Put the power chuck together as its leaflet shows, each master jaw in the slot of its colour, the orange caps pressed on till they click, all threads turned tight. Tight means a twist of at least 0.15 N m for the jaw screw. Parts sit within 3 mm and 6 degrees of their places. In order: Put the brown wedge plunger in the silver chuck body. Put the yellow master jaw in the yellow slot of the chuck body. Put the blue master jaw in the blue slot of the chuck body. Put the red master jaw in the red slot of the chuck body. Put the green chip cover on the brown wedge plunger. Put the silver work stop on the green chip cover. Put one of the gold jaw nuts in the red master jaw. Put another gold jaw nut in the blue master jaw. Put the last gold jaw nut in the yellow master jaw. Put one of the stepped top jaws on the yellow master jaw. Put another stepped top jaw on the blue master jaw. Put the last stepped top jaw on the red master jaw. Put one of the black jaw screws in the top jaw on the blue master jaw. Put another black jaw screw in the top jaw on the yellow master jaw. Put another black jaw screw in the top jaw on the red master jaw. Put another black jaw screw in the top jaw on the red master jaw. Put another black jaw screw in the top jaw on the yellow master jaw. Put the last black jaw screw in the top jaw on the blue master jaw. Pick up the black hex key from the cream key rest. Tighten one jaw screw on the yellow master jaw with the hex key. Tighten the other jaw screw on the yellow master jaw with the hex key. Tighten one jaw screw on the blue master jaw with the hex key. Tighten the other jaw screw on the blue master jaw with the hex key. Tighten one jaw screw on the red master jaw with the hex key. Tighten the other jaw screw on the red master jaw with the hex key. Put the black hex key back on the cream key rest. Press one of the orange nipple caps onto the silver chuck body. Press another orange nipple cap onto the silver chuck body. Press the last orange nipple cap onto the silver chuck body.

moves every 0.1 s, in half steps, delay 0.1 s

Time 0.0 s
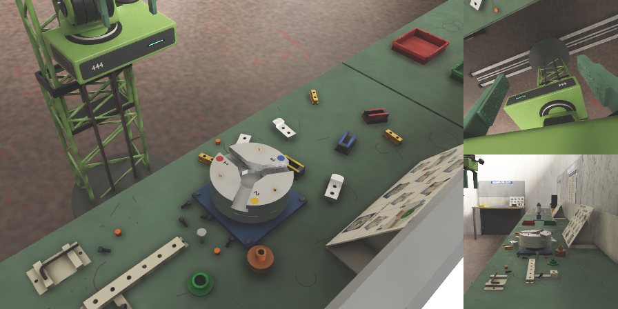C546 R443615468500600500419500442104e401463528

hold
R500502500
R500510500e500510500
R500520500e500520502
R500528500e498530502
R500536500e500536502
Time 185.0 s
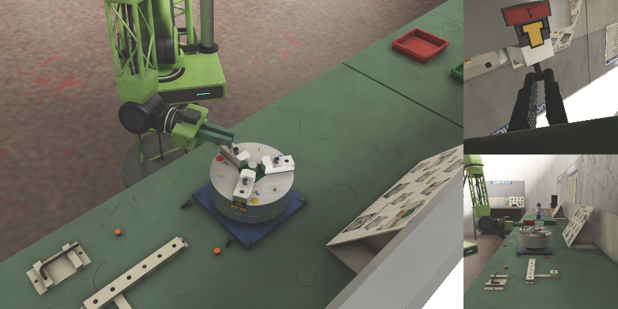C546 R507669426595509471530500596012e444554481

R500496500
R500492500
R500492500500500502500
hold
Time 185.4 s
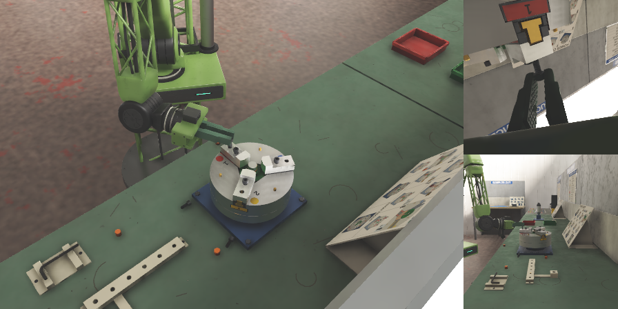C546 R507668426595509471530500596012e444554482

hold
hold
R500502500
R500506500502500500500
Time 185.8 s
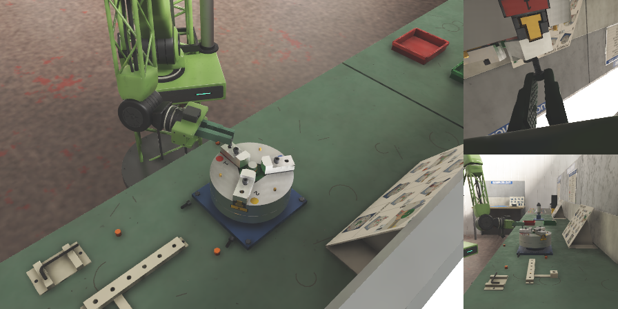C546 R507668426595509471530501596012e444553482

R498510500
R498510500
R500512498
R500512500
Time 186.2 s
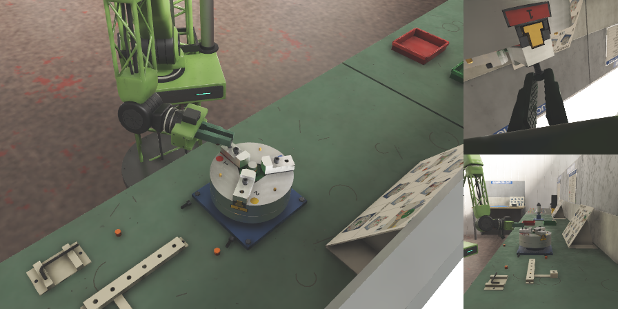C546 R507670426595510471530500596012e444554481

R500512500
R500510500
R500510500
R500508500
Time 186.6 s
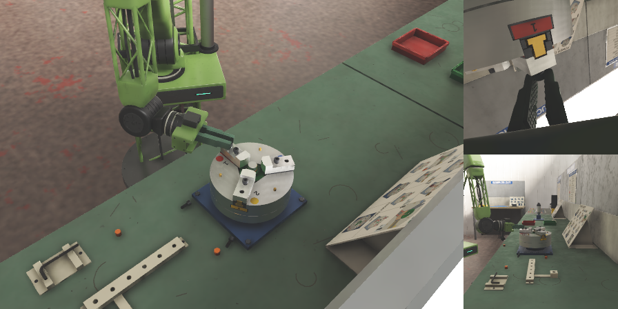C546 R507672426595510471530500596012e444556479

hold
R502500498
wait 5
R500500500
hold
hold
hold
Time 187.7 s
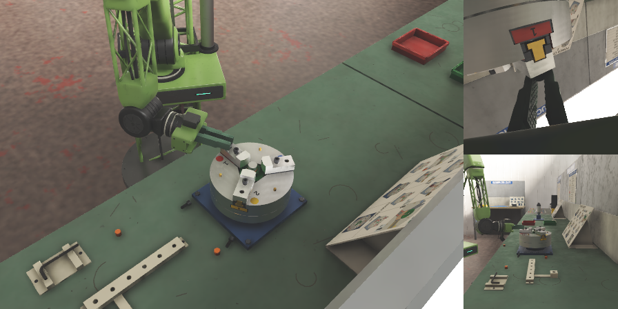C546 R507673426595510471530500596012e444556478

R500500500500500500510
R500500500500500500504
hold
hold
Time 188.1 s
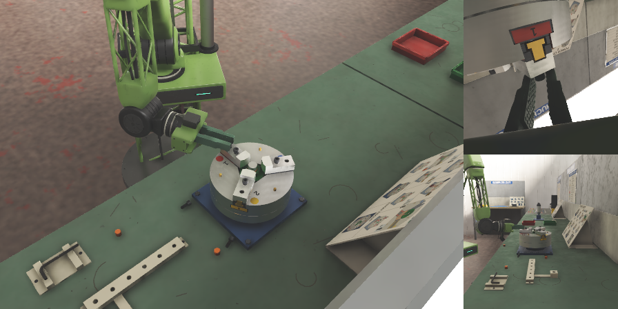C546 R507673426595510471530500596016e444556478

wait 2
R500482498
R499468496499500504500
R487470492497494518500
R472486482493486533503
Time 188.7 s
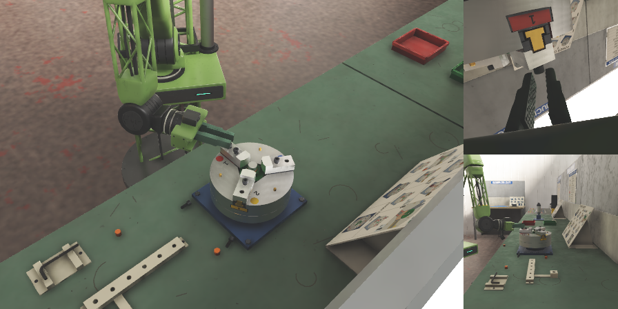C546 R507670426595511471529501596016e443554481

R459496474491476547500
R453502473490470553500
R452506471491466551500
R452508471493464548500
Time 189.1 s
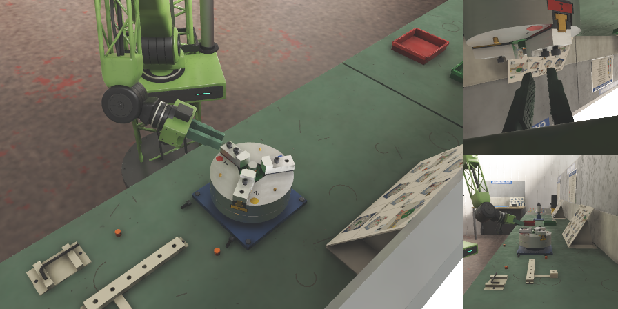C546 R499668421591538484511513599019e439546493

R456518471495462546500
R455534473498458542500
R456560471501456538500
R457588474503456533500
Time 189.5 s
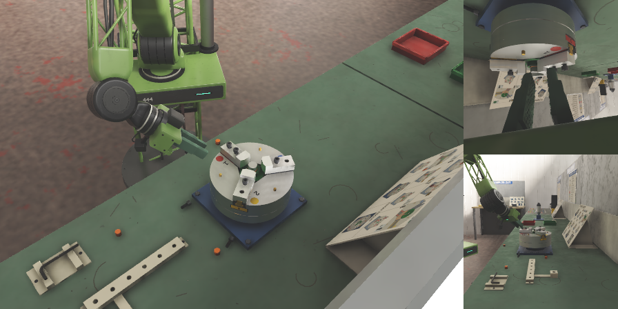C546 R489672415575566506478515596019e439547491

R464604481506460527500
R470612482507466521500
R478598487506472515500
R483572492505480511500
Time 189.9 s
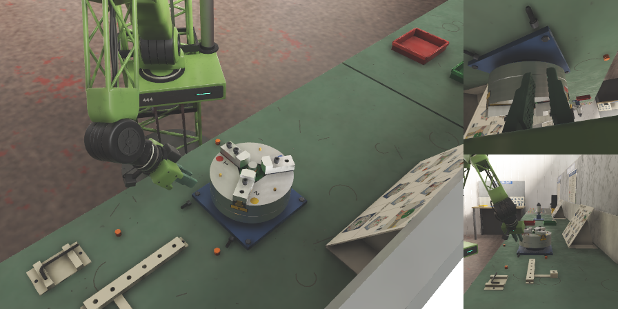C546 R481692410555579528449505586019e441560473

R490544497503488507500
R496520499501494504500
hold
hold
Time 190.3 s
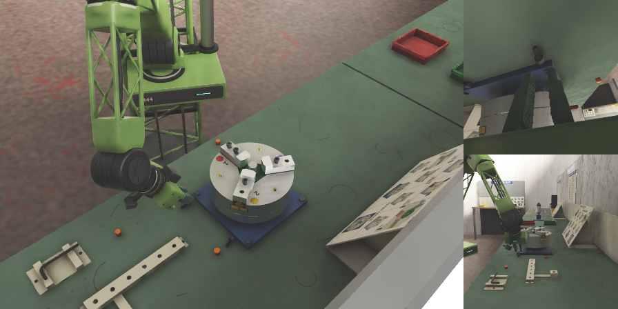C546 R478703408548581535440500580019e443567464

hold
R503514507500502500500
R508528511
R510530512
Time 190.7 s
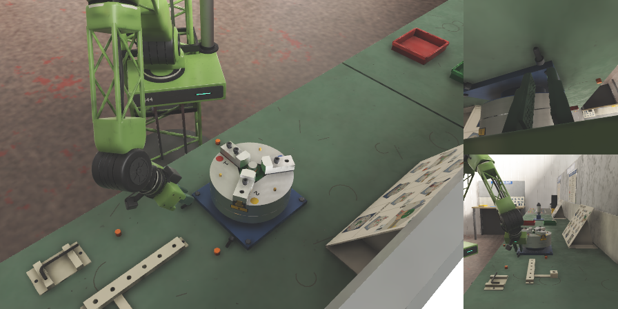C546 R478704409547581535441500581019e443567464

R509522507
R505516505
R504514503
R502508502
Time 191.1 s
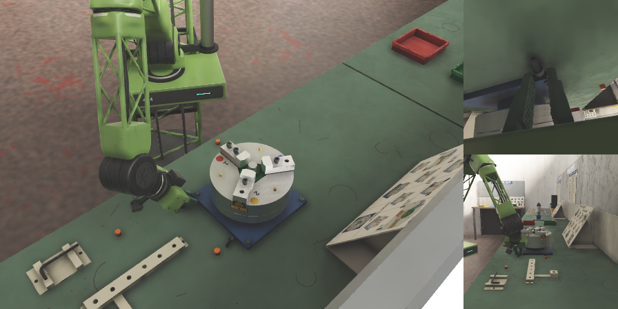C546 R480709411548581535441500581019e445569462

hold
hold
R500500500500502500496
R500502500
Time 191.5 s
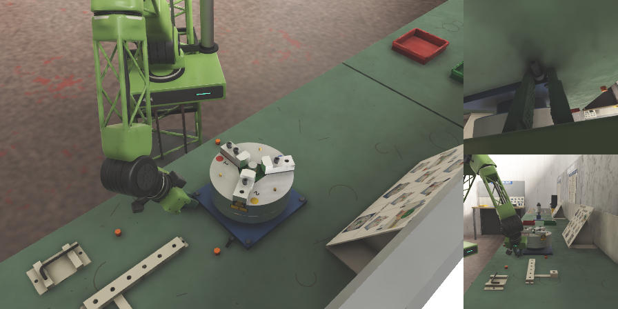C546 R480710411548581535441500581019e445569461

hold
hold
hold
hold
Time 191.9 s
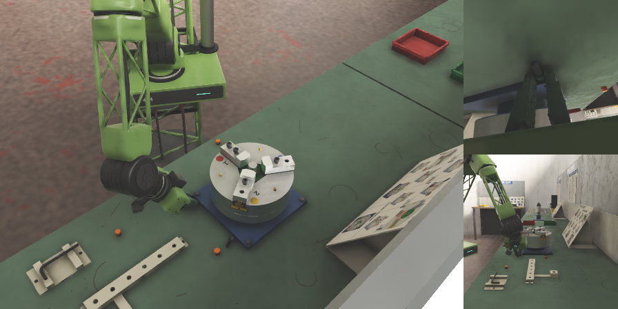C546 R480711411548581534442500581015e445569461

R500500500500500500493
hold
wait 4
R500498500
R495486495
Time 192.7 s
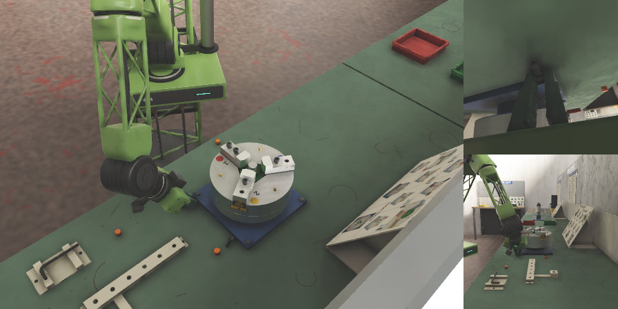C546 R480711411548581534442500581012e445569461

R489472492
R485464492
R487466492
R493480493
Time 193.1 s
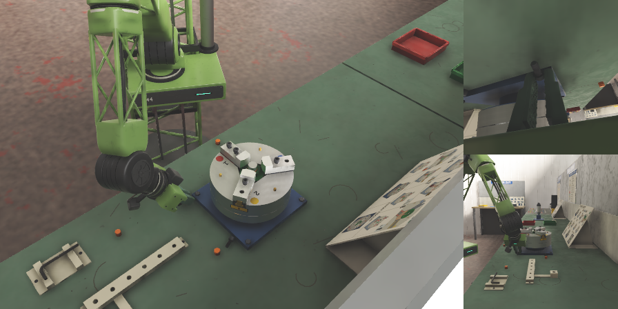C546 R479706410548581534442500581012e443567464

hold
hold
hold
R477504507
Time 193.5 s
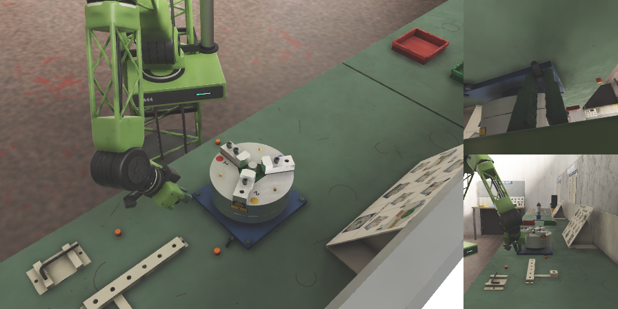C546 R478703409548581534442500581012e443566465

R454512512
R444520512
R452526509
R473528508
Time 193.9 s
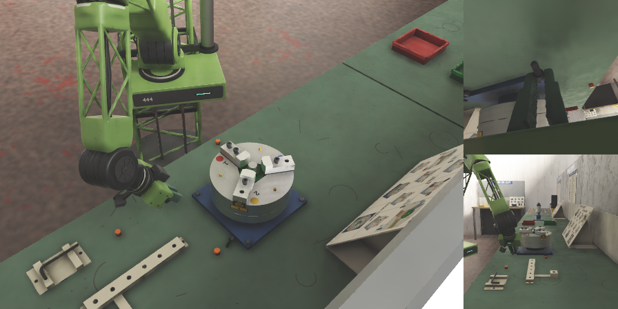C546 R470706411548581534442500581012e438567464

R490524503
R500514500
R500504500
hold
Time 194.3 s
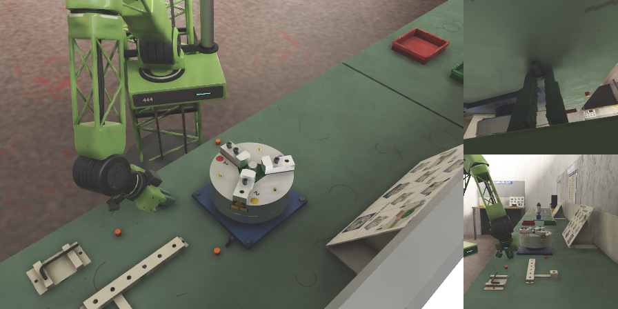C546 R466710412548581535442500581012e436569462

hold
R500500500500500500510
R500500500500500500506
hold
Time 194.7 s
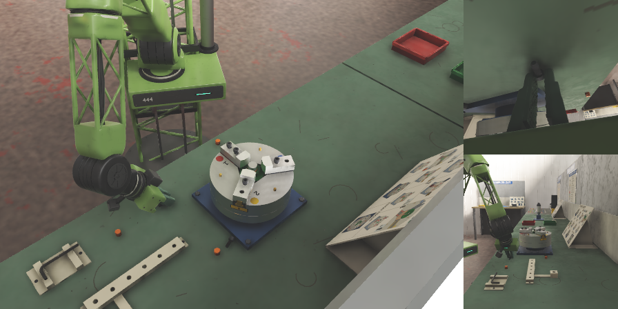C546 R466710412548581534442500581015e436569462

hold
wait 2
R500482500
R498466500495500505506
R496468497483500522500
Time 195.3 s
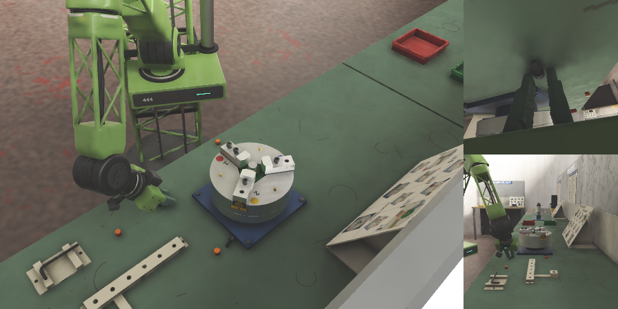C546 R466709412548581534442500581018e436568462

R495484495472500540510
R493498495465500549500
R491504495462500551503
R493504495467500546500
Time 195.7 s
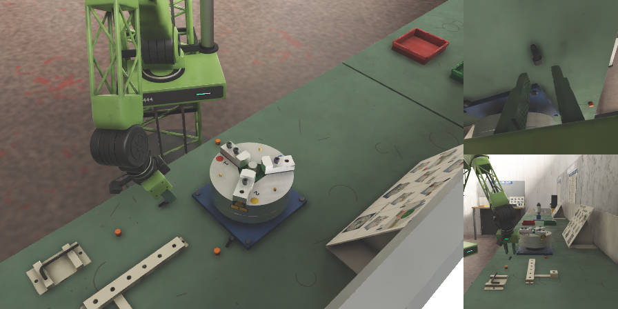C546 R465705411526595519442500581032e443558475

R497502495475498535500
R499502496485498522500
hold
R500500500497500504500
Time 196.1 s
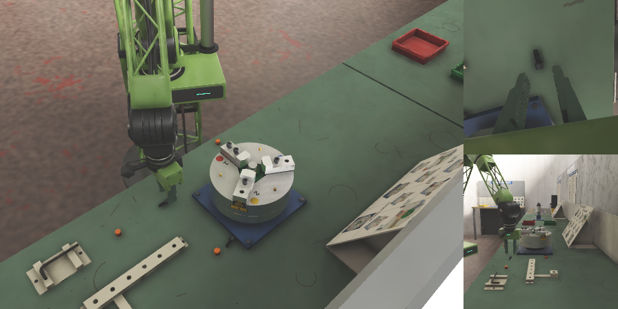C546 R464706410502600501441500581034e451554482

hold
R500500500500500500491
R500510498
R498522500500500500489
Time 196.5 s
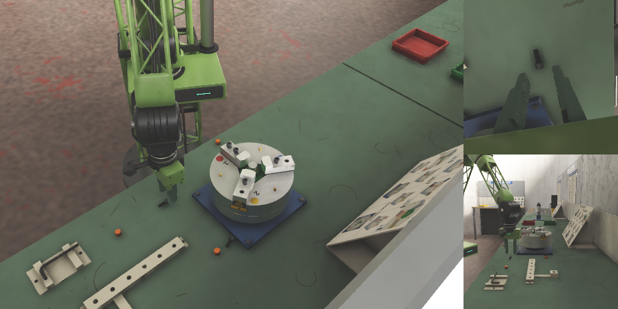C546 R464706410500600500441500581033e452553483

R500528502
R500524500
R500518500
R500516500
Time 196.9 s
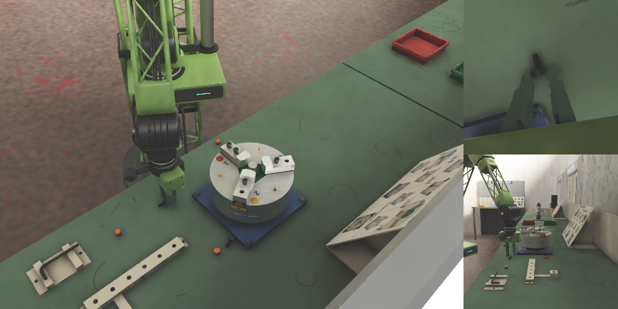C546 R464711410500600500441500581022e452556480

R500510500
R500504500
R500500500500500500478
hold
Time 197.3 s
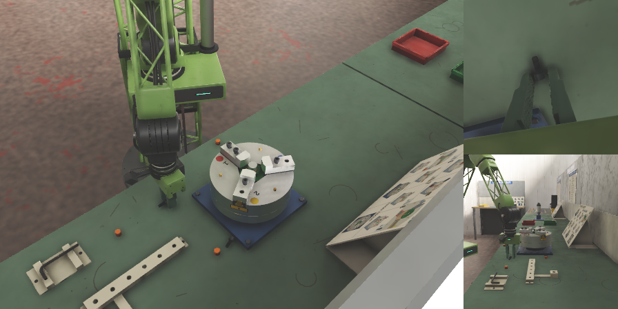C546 R464713410500600500441500581022e452557478

hold
hold
hold
R500492502
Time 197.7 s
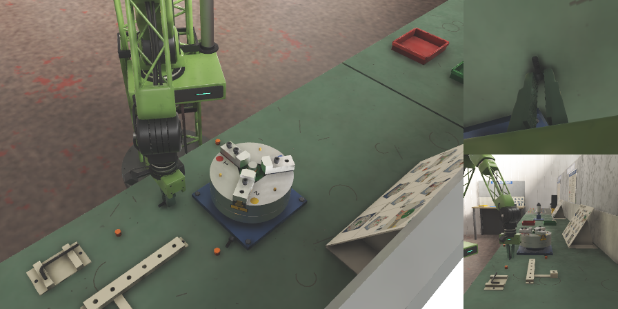C546 R464713410500600500441500581012e452557478

R500476502
R500466500
R500466500
R500476500
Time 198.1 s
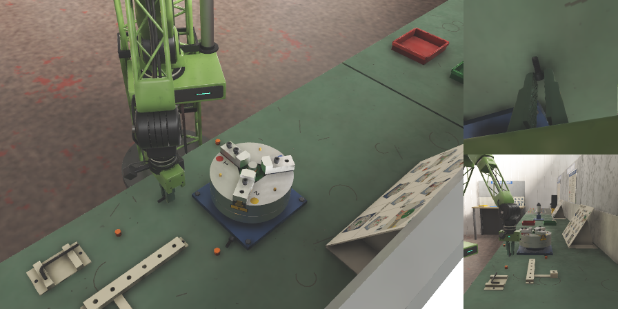C546 R464708410500600500441500581012e452555481

R500486500
R500498498
hold
hold
R504488499503498496500
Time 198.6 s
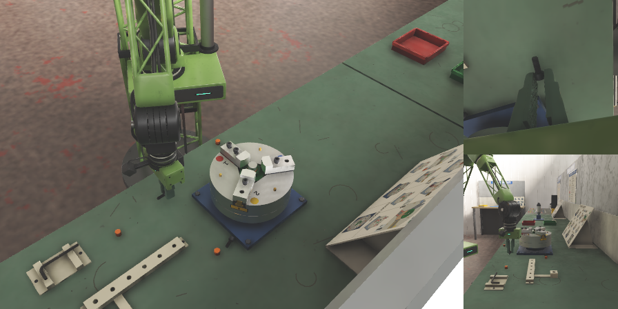C546 R464705410500600500441500581012e452553483

R513468496507498491500
R525440494514498484500
R538416489522498477500
R548398487527498469500
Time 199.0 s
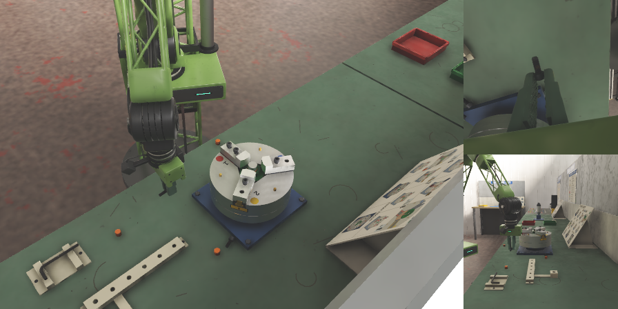C546 R467699409506600505440499580012e450552485

R557392486531496464500
R569406482538496457500
R582426477546496448500
R591450473549494440500
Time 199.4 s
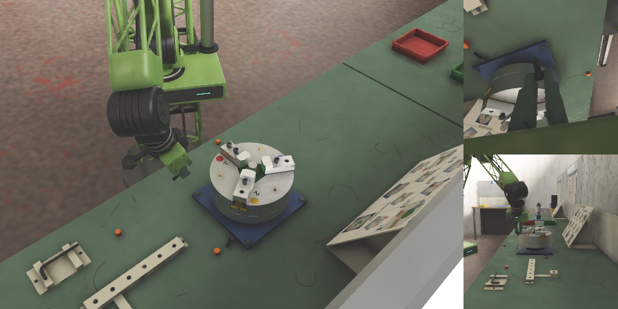C546 R479677406529592527438497578012e448553483

R597468473552496435500
R599482474554496433500
R597488473552498433500
R584490476547498442500
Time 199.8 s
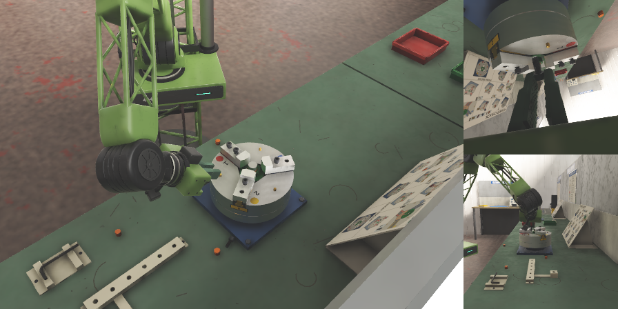C546 R498669401561556556433497575012e449570461

R561494482535500456500
R538496489522500473500
R517496496510500487500
R508502499505500495500
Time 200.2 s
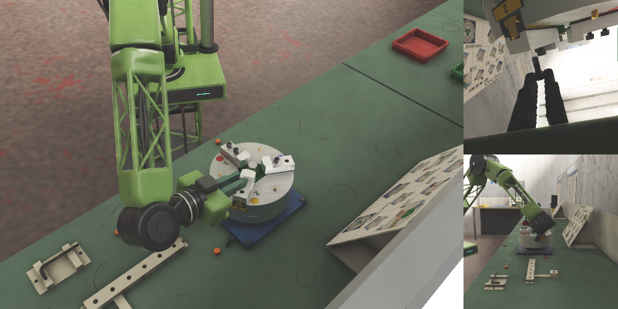C546 R512667397572518567432500573012e454586446

hold
hold
hold
hold
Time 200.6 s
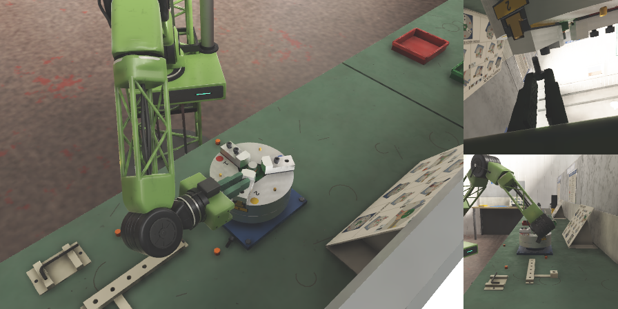C546 R513667397573515567432500573012e454587445

R500502500502500498500
R500506502505500495500
R500508500507500493500
R500508500505500495500
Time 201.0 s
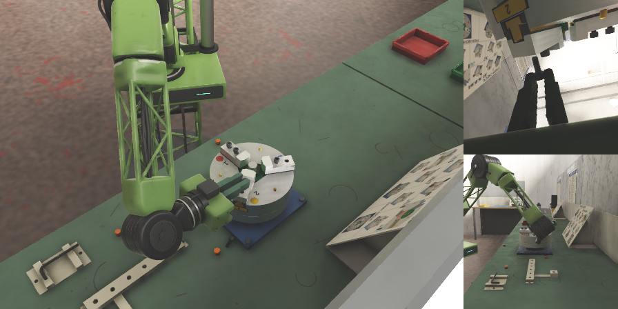C546 R513668397573512567432500573012e454588444

R500510500503500496500
R500512502
R500512500
R500498500
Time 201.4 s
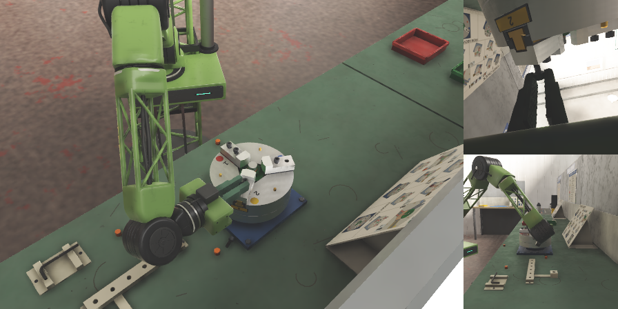C546 R513670397573509567432500574012e454591442

hold
hold
hold
hold
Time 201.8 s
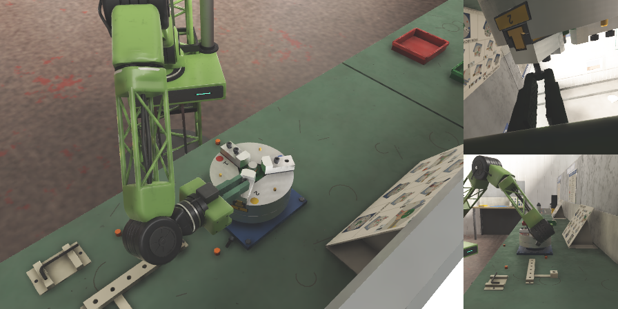C546 R513670397573509567432500574012e454590443

hold
R500494500
R500490500
hold
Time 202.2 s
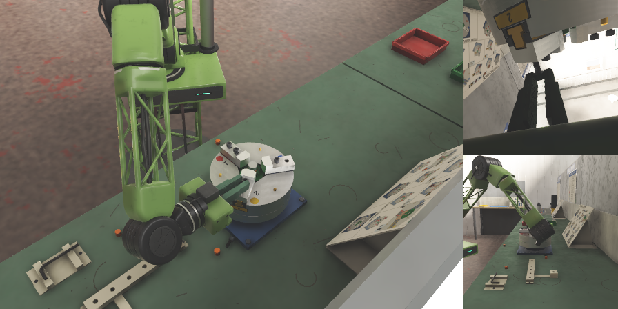C546 R513669397573509568432500574012e454590443

hold
hold
R502502500
R502506500
